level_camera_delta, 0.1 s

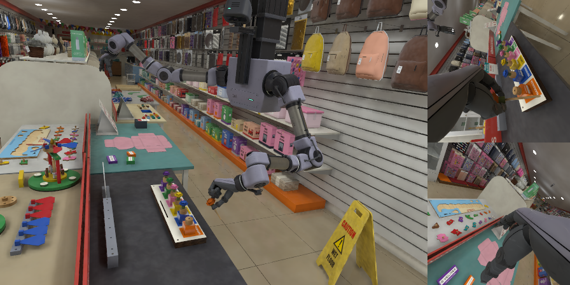R -647 136 1785, -7 98 20, -70 -19 68, 96, tips 15 -12 123, 26 105 124, 5 106 125, -16 106 122, -40 102 103. L 40 556 1010, -54 81 -24, 57 15 -81, 3, tips 14 -33 124, 21 -58 125, 5 -44 66, -12 -41 59, -27 -39 54. Base. Camera 745, 2 28 96, 100 -8 0

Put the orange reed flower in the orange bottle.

R500500500500500500500t500500500 L488498505497498507497t501494499i499506498m500500500r500500500l500500500 B500500500
